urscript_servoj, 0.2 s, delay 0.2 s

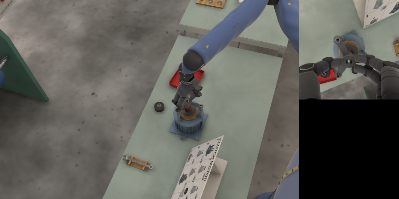R joints 122 27 -117 110 -69 22 100, 712 -90 227, 0 0 -100, 33 94 0, 29, tips 0 -28 159, 15 24 160, -15 24 161. Torso joints 626. Base. Camera 239 701 1700, 37 -40 -84, -83 -54 -11
servoj([2.1245, 0.4675, -2.0466, 1.9273, -1.2095, 0.3806, 1.7524])
rq_move(206)
set_thumb([0.000, -0.028, 0.159])
set_index([0.015, 0.024, 0.160])
set_middle([-0.015, 0.024, 0.161])
set_torso([0.626])
set_base([0.000, 0.000, 0.0000])

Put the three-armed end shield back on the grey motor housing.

servoj([2.1219, 0.4650, -2.0597, 1.9298, -1.1954, 0.3759, 1.7467])
rq_move(231)
set_thumb([0.000, -0.009, 0.148])
set_index([0.015, 0.009, 0.153])
set_middle([-0.015, 0.008, 0.153])
set_base([0.000, 0.000, -0.0003])
